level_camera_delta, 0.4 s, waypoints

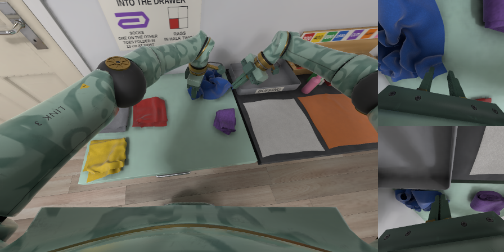R 204 458 467, -51 86 2, 28 18 -94, 2. L 28 476 443, -4 100 3, -31 2 -95, 33. Base. Head 0 60. Camera 1271, 0 87 50, 100 0 0

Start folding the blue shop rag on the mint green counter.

R500500500500500500498 L493521499501506500500 E500500
